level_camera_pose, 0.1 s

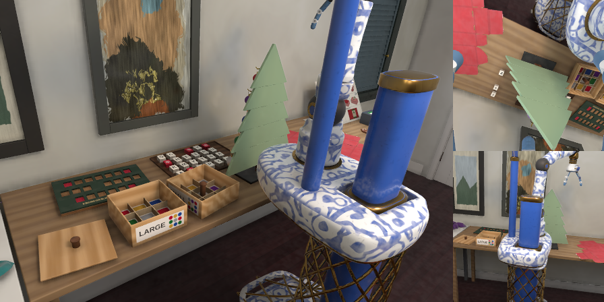R 398 77 1237, 0 100 0, -85 0 -53, 142, tips 0 -82 147, 71 41 147, -71 41 147. Base. Camera 707, 2 43 90, 100 -6 0
R600519559500600500415500447142t500500500i500500500m500500500 B500500500

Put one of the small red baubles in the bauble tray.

R599519559 B530459529
